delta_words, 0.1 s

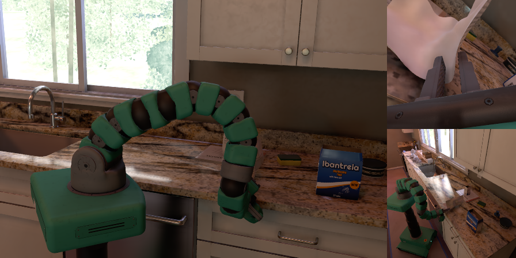R 220 583 1434, 34 3 94, 61 -77 -19, 20. Camera 619, 1 26 97, 100 -3 0

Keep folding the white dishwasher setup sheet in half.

R right 2 up 1 near 1 tipaway 1 tipleft 2 open 30
